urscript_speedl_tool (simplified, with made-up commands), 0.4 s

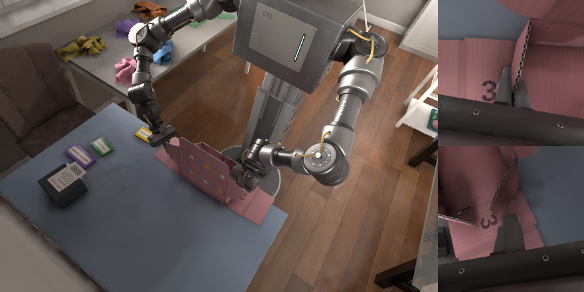R -99 976 673, 46 74 -49, -72 -1 -69, 0. L 165 998 515, -29 91 -30, -73 0 69, 2. Base. Camera 1016, 8 79 60, 99 -10 0

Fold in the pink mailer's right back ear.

right: speedl(in_tool([-0.032, -0.063, -0.024, 0.17, -0.33, -0.21]), a=5)
right: rq_move(158)
left: speedl(in_tool([0.000, 0.000, 0.000, 0.00, 0.00, 0.00]), a=5)
left: rq_move(253)
set_base([0.000, 0.000, 0.000])
